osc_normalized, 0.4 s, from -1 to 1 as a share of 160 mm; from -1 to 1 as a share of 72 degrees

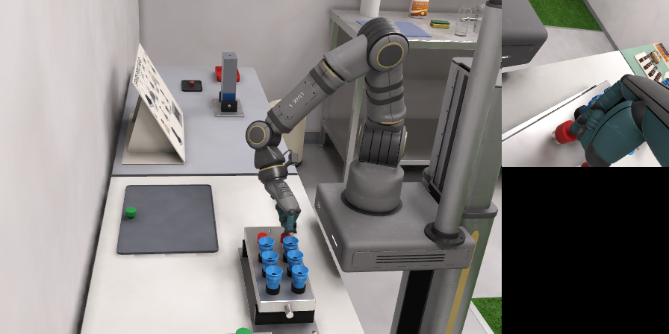R 296 138 115, -1 1 -100, -33 94 1, 0, tips 17 37 67, 15 37 103, 5 37 63. Base. Camera 546 1197 812, -14 -88 -45, -99 13 5

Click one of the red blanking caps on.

[0.016, 0.002, 0.089, 0.000, 0.000, 0.000, 1.00, 0.000, 0.000, 0.000, 0.000, 0.009, 0.000, 0.000, 0.000, 0.000, 0.000, 0.000, 0.000]
